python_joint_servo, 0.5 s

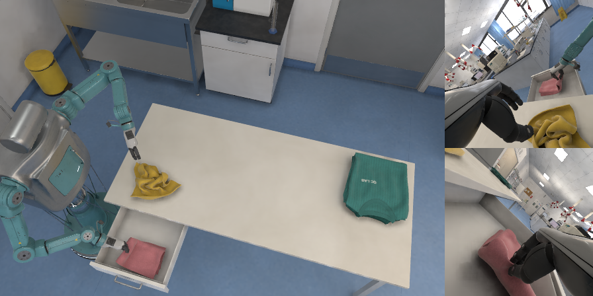R joints 9 34 -40 102 -18 -46 62, 465 -211 770, 29 0 -96, 96 1 29, 3, tips 14 31 125, 21 47 125, 5 51 127. L joints 100 73 -93 132 83 -44 12, 415 186 1083, 11 -13 -99, -64 75 -17, 45, tips 15 -17 124, 21 -77 125, 4 -77 125. Torso joints 349. Base. Camera 1165 -572 2678, -18 49 -85, 95 30 -3
right.servo_j([0.157, 0.591, -0.703, 1.778, -0.315, -0.801, 1.079])
right.gripper.move(0.003)
right.move_thumb(0.014, 0.031, 0.125)
right.move_index(0.021, 0.047, 0.125)
right.move_middle(0.005, 0.051, 0.127)
left.servo_j([1.737, 1.282, -1.616, 2.297, 1.447, -0.768, 0.214])
left.gripper.move(0.045)
left.move_thumb(0.015, -0.017, 0.124)
left.move_index(0.021, -0.077, 0.125)
left.move_middle(0.004, -0.077, 0.125)
torso.move(0.349)
base.move(0.000, 0.000, 0.000)

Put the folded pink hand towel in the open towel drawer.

right.servo_j([0.156, 0.597, -0.724, 1.760, -0.249, -0.819, 1.050])
right.gripper.move(0.000)
right.move_thumb(0.019, 0.069, 0.107)
right.move_index(0.018, 0.025, 0.112)
right.move_middle(0.005, 0.036, 0.118)
